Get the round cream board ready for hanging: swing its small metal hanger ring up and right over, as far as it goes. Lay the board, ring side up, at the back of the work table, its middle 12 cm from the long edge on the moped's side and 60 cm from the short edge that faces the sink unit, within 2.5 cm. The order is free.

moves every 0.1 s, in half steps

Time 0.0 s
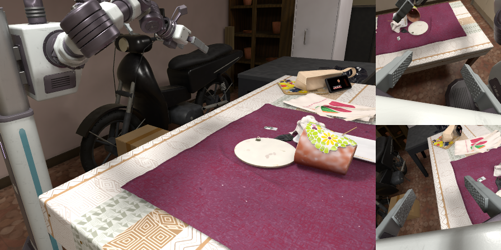C523 R502543526555551566574506433104e444514421 L429532551551559437414526455104e370512648

R496498500 L496498500
R502504498500502500500
R509512491498508502500
R520526482498514504500
R534540475497522508500
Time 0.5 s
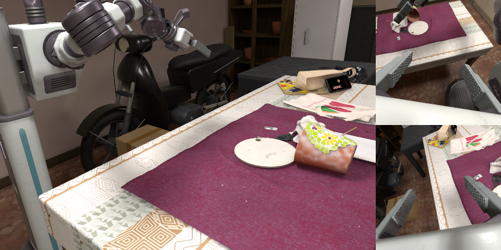C523 R505545525557552563571507430104e445514422 L429532551551559437414526455104e370512648

R545552467495528511500
R551556463495532511500
R554560459495534511500
R556560456495534511500
R556560456495534513500
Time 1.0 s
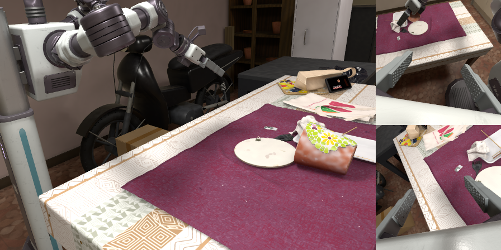C523 R520562514567561542546510412104e453515426 L429532551550559437414526455104e370512648

R556560456493534513500
R556560456493534513500
R556560456495536511500
R556560456495536511500
R556560458493536511500
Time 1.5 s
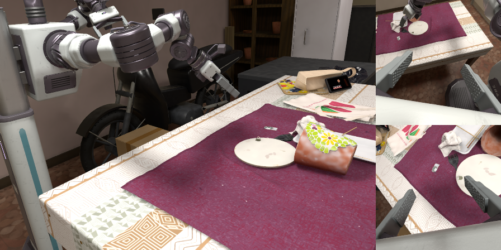C523 R535578503569570518516509402104e465527434 L429532551551559437414526455104e370512648

R554560459493534511500
R550560461495532511500e539558546
R549560463495532511500e534526543
R549558463495532511500e533518547
R551564465495534511500e533528553
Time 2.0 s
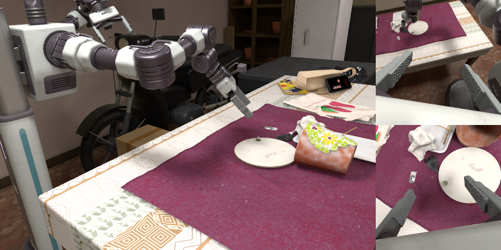C523 R549594493563578495487505401104e474540445 L429532551551559437414526455104e370512648

R549568465495534513500e534526559 L498498500
R545572467493534511500e534524563
R539564472495532509500
R530552481497526506500
R519536486497518506500
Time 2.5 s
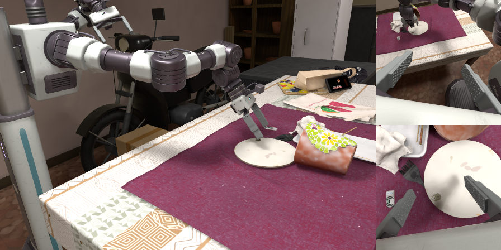C523 R559611486551583476461498408104e482547459 L429532551550559437414526455104e370512648

R509522493498510502500
hold
hold
R498496500500500500500
hold
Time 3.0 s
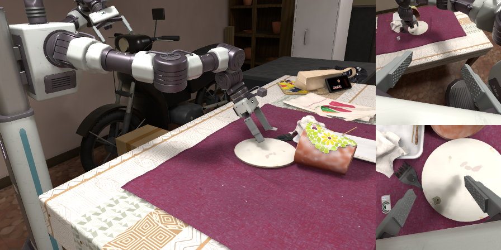C523 R560613486550583474458497409104e483548462 L429532551550559437414526456104e370512648

hold
hold
hold
R496494498
R494494499
R494494501
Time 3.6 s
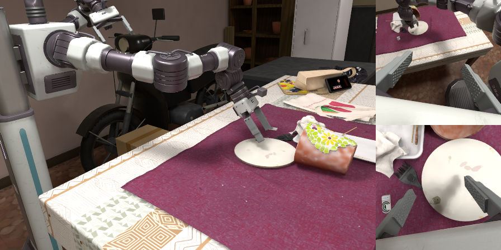C523 R560613486550583474458497409104e483548462 L429532551550559437414526455104e370512648

hold
hold
R498510498
R499524494
R497530492
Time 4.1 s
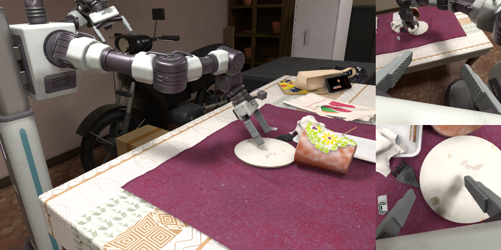C523 R560616485550583474458497409104e483549462 L429532551550559437414526455104e370512648

R497526492
R495520492
R493512491
R487506487
R482506482
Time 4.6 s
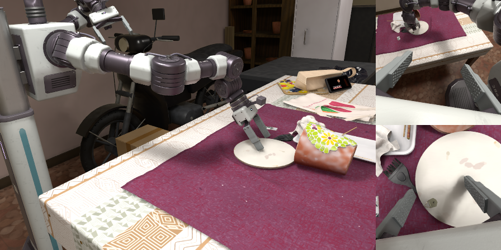C523 R559620483550582474459497409103e482550460 L429532552551559437414526455104e370512648

R473506472
R466506463502502502500
R455506454
R451506451
R453506452
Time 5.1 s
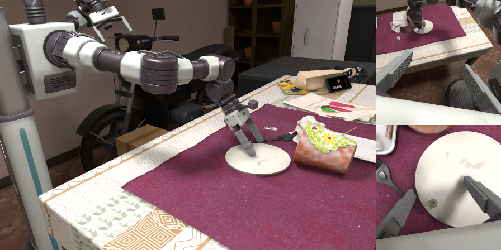C523 R550620473550582474458496409103e477546449 L429532551550559437414526456104e370512648

R460506460
R469506471
R478506480
R487506489
R491506495
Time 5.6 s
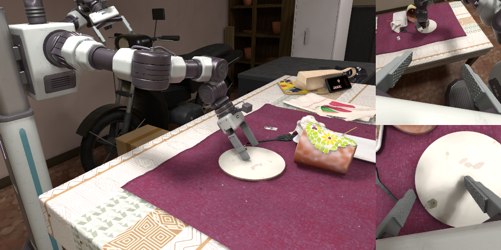C523 R545620468550583474458496409103e473542443 L429532551550559437414526455104e370512648

hold
hold
R488496499500490504500
R480486502496480504500
R474482501494474505500
R474484499494476505500
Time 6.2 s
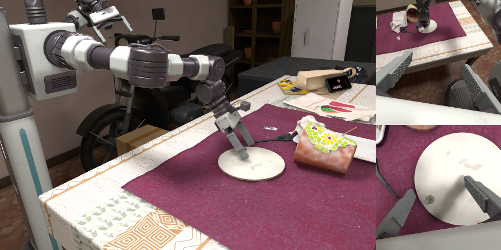C523 R542618467550583477469493405104e470539439 L429532551550559437414526456104e370512648

R482492496496484502500
R491498495
R497500494
R497500494
R495496494
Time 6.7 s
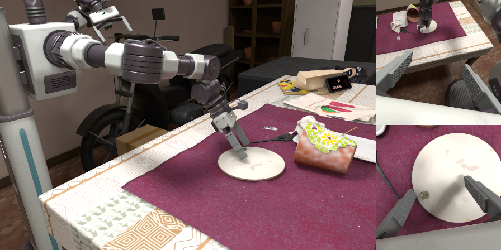C523 R540618466551584479476491403104e468536437 L429532551550559437414526455104e370512648

R495492494
R495490492
R495492490
R495494486
R494494484
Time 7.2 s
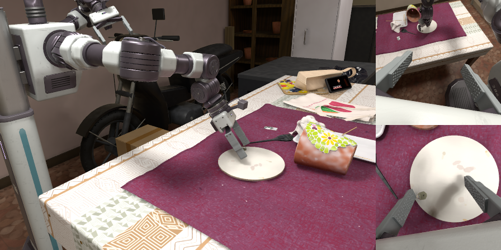C523 R540616464551583479476491403104e467534435 L429532551550559437414526455104e370512648

R492496483
R492496483
R494498484
R495500488
R495502492
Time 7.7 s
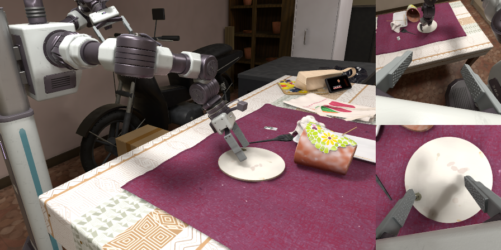C523 R539616460551583480476491403104e465532433 L429532551550559437414526455104e370512648

hold
hold
R498502498
hold
hold
R505488489502488502500
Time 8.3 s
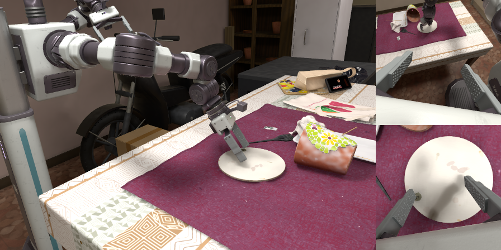C523 R539616460551584481477492403104e464531433 L429532551550559437414526455104e370512648

R514476479506476501500
R525476465506470499500
R528486459508470497500
R534496455508470497500
R535502450508468499500
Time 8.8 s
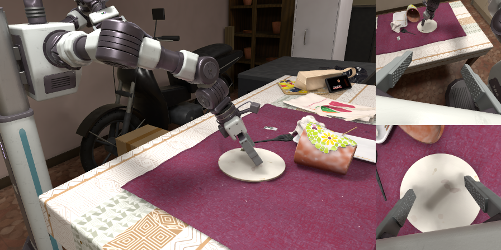C523 R546613450554584500502498400104e457524428 L429532551551559437414526455104e370512649

R536506452508468499500
R532508455508470497500
R523510464508470497500
R516512474506472497500
R505516491504482500500
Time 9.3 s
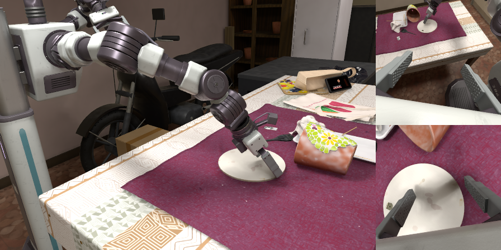C523 R553616441552583518527504404104e459526428 L429532551550559437414526455104e370512649

R496520504
R493520509
R491514511
R485506515
R476504522
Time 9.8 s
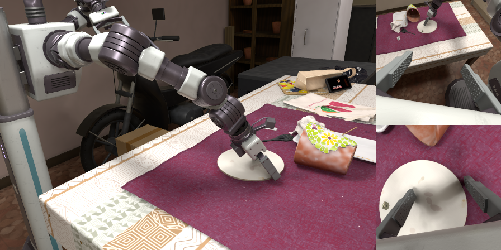C523 R551620444552583520529505404103e459527429 L429532551550559437414526456104e370512649

R465504538498500502500e489496491
R455504551
R444504566498502504500
R441506572
R441506578498502504500
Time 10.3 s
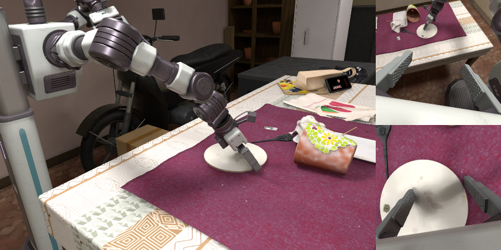C523 R540620458552584519527505404103e455523426 L429532551550559437414526456104e370512649

R443506578496502504500
R445506580
R448506581496500504500
R450506583499500506500
R452506583499502506500
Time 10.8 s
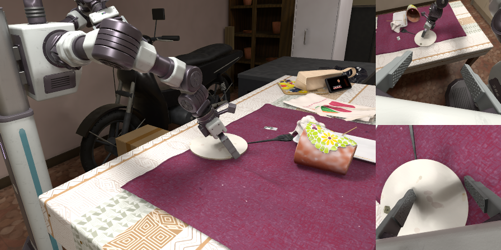C523 R528620478550585517525505403103e456523427 L429532551550559437414526456104e370512648

R456506585
R458504586496500504500
R460506588496502504500
R464506588496502504500
R470504581
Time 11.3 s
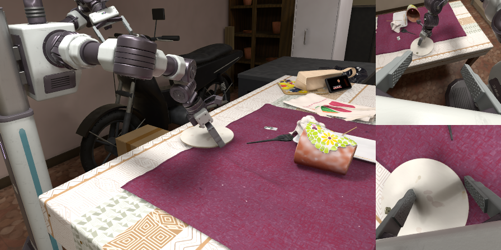C523 R519620499548587516522505403103e465533433 L429532551551559437414526455104e370512648

R475504571496500502500
R481504554496502502500
R486504538
R492504517
hold
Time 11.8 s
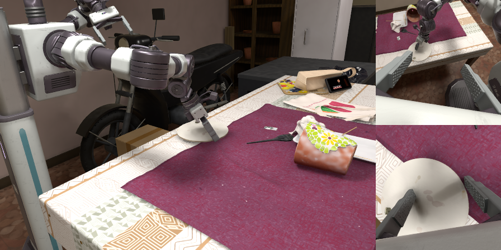C523 R516620509547587515521505402103e472541441 L429532551550559437414526455104e370512648

hold
R500494496
R499482492
R501460490500500496500
R499440490501500492500
R497428490501500490500
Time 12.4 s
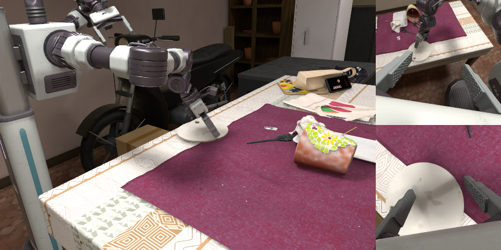C523 R517614508549586515522505403104e470538440 L429532551550559437414526455104e370512648

R495428492501500492500
R498436496501500492500
R498450498
R496470498500500496500
hold
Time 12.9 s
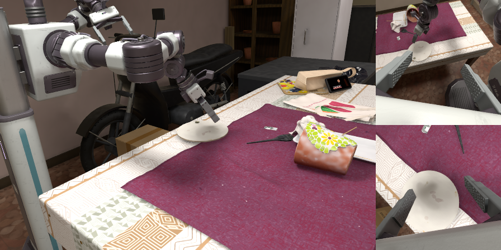C523 R516600507553583516522504403104e469535438 L429532551550559437414526455104e370512648

hold
hold
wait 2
R498500502
hold
hold
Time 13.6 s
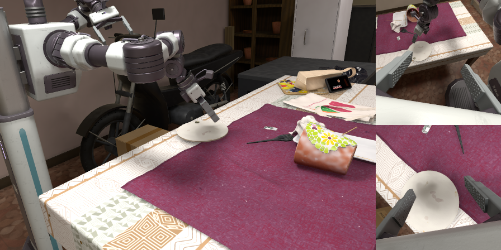C523 R516600507554583516522504403104e469535438 L429532551550559437414526456104e370512648

hold
hold
hold
hold
hold
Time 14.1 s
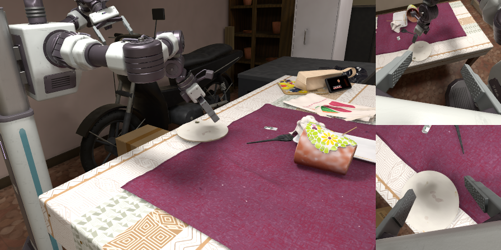C523 R516600507554583516522504403104e469535438 L429532551550559437414526455104e370512648

hold
hold
hold
hold
hold
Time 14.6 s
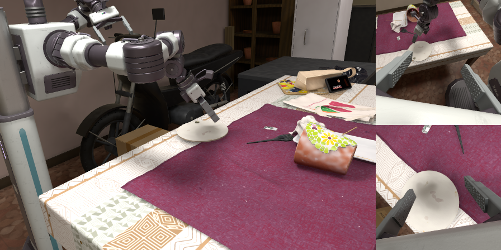C523 R516600507554583516522504403104e469535438 L429532551550559437414526455104e370512648

done
